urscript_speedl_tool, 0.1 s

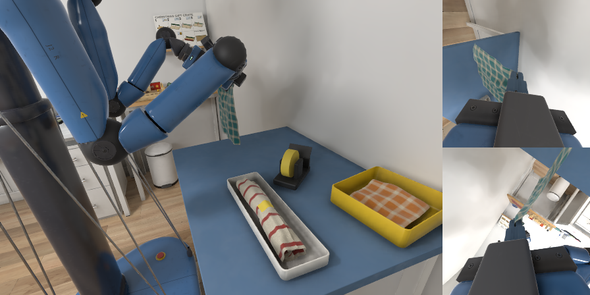R 17 109 734, 1 37 93, -67 69 -27, 2. L -39 113 941, 74 67 2, 67 -74 5, 2. Base. Camera 397, -4 42 91, 100 10 0

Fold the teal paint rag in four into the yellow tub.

speedl(in_tool([0.000, 0.000, 0.000, 0.00, 0.00, 0.00]), a=5) # right
rq_move(255) # right
speedl(in_tool([0.000, 0.000, 0.000, 0.00, 0.00, 0.00]), a=5) # left
rq_move(255) # left
set_base([0.000, 0.000, 0.00])
